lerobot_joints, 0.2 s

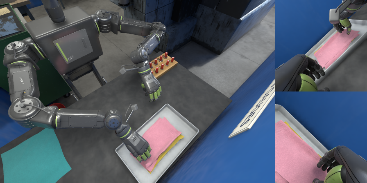R joints 87 16 -101 69 -133 48 -117, 673 -30 48, 19 1 -98, 96 20 19, 27, tips 15 26 124, 21 68 126, 4 68 125, -12 68 122, -28 70 109. L joints 72 51 -72 120 45 -75 60, 505 161 103, 10 -2 -99, -98 14 -11, 29, tips 15 -25 124, 21 -69 125, 4 -69 125, -12 -69 122, -28 -71 110. Torso joints 398. Base. Camera 755 -117 705, -44 35 -83, 64 77 -1
{"right_j1.pos": 86.7, "right_j2.pos": 15.8, "right_j3.pos": -101.2, "right_j4.pos": 69.3, "right_j5.pos": -132.8, "right_j6.pos": 48.0, "right_j7.pos": -116.7, "right_grip.pos": 28, "right_thumb_x.pos": 15.1, "right_thumb_y.pos": 26.1, "right_thumb_z.pos": 124.3, "right_index_x.pos": 21.0, "right_index_y.pos": 67.5, "right_index_z.pos": 125.8, "right_middle_x.pos": 4.2, "right_middle_y.pos": 67.8, "right_middle_z.pos": 125.4, "right_ring_x.pos": -12.3, "right_ring_y.pos": 67.9, "right_ring_z.pos": 121.8, "right_little_x.pos": -27.7, "right_little_y.pos": 70.0, "right_little_z.pos": 109.4, "left_j1.pos": 72.2, "left_j2.pos": 50.7, "left_j3.pos": -72.4, "left_j4.pos": 119.6, "left_j5.pos": 45.3, "left_j6.pos": -75.5, "left_j7.pos": 60.4, "left_grip.pos": 30, "left_thumb_x.pos": 15.1, "left_thumb_y.pos": -24.7, "left_thumb_z.pos": 124.3, "left_index_x.pos": 21.0, "left_index_y.pos": -68.6, "left_index_z.pos": 125.4, "left_middle_x.pos": 4.3, "left_middle_y.pos": -69.1, "left_middle_z.pos": 125.2, "left_ring_x.pos": -12.3, "left_ring_y.pos": -69.1, "left_ring_z.pos": 122.0, "left_little_x.pos": -27.7, "left_little_y.pos": -71.2, "left_little_z.pos": 109.5, "t1.pos": 398.4, "forward.pos": 0.0, "left.pos": 0.0, "turn_left.pos": 0.0}

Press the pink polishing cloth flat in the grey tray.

{"right_j1.pos": 85.7, "right_j2.pos": 15.8, "right_j3.pos": -101.5, "right_j4.pos": 69.3, "right_j5.pos": -133.7, "right_j6.pos": 47.6, "right_j7.pos": -116.0, "right_grip.pos": 28, "right_thumb_x.pos": 15.2, "right_thumb_y.pos": 25.8, "right_thumb_z.pos": 124.5, "right_index_x.pos": 20.8, "right_index_y.pos": 67.7, "right_index_z.pos": 126.0, "right_middle_x.pos": 4.2, "right_middle_y.pos": 68.3, "right_middle_z.pos": 125.8, "right_ring_x.pos": -12.3, "right_ring_y.pos": 68.0, "right_ring_z.pos": 121.8, "right_little_x.pos": -27.6, "right_little_y.pos": 70.0, "right_little_z.pos": 109.4, "left_j1.pos": 72.4, "left_j2.pos": 51.6, "left_j3.pos": -72.7, "left_j4.pos": 124.5, "left_j5.pos": 46.2, "left_j6.pos": -79.0, "left_j7.pos": 63.1, "left_grip.pos": 30, "left_thumb_x.pos": 15.1, "left_thumb_y.pos": -24.4, "left_thumb_z.pos": 124.4, "left_index_x.pos": 21.0, "left_index_y.pos": -68.7, "left_index_z.pos": 125.4, "left_middle_x.pos": 4.4, "left_middle_y.pos": -69.3, "left_middle_z.pos": 125.3, "left_ring_x.pos": -12.2, "left_ring_y.pos": -69.1, "left_ring_z.pos": 122.0, "left_little_x.pos": -27.6, "left_little_y.pos": -71.4, "left_little_z.pos": 109.5, "t1.pos": 398.3, "forward.pos": -0.1, "left.pos": 0.2, "turn_left.pos": 0.0}
